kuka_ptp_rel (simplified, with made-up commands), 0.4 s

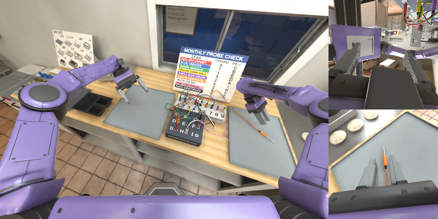R joints 114 43 30 69 -28 -138 24, 448 -532 94, -64 -50 -58, -62 79 0, 27. L joints 105 23 51 50 65 -150 117, 512 131 220, -72 -61 -33, 60 -79 14, 94. Torso joints 825. Base. Head 0 52. Camera 127 1 594, 62 0 -78, 0 -100 0

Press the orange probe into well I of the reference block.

R: PTP_REL {A1 -6.83, A2 2.74, A3 2.50, A4 -0.54, A5 -8.14, A6 7.21, A7 -3.20}
L: PTP_REL {A1 -0.25, A2 0.03, A3 0.10, A4 -0.36, A5 0.40, A6 -0.62, A7 0.39}
